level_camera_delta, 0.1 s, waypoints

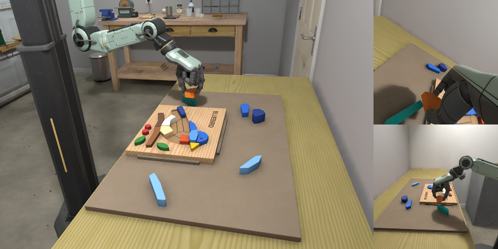R 2 411 1066, 4 100 -1, 91 -4 -42, 22, tips 20 27 149, 20 82 150, 8 53 76, -13 51 68. Base. Camera 509, -2 47 88, 100 4 0

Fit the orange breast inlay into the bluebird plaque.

R498500488499510500484t501511498i501490498m500500501r500500500 B500500500
